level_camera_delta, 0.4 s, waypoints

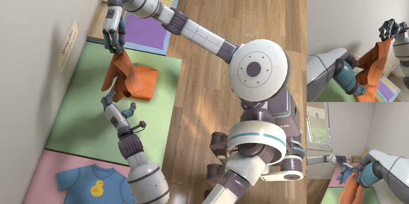R -72 1109 928, 26 87 -41, -48 -25 -84, 0, tips 22 54 150, 31 70 154, 6 68 152. L -59 1303 797, 23 42 88, 90 24 -36, 79, tips 21 -9 153, 30 -108 155, 5 -108 154. Base. Camera 2389, 5 85 52, 100 -6 0

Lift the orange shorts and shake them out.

R500500500t503519491i498482492m500496498 L502501504500501500499t500500500i500500500m500500500 B500500500
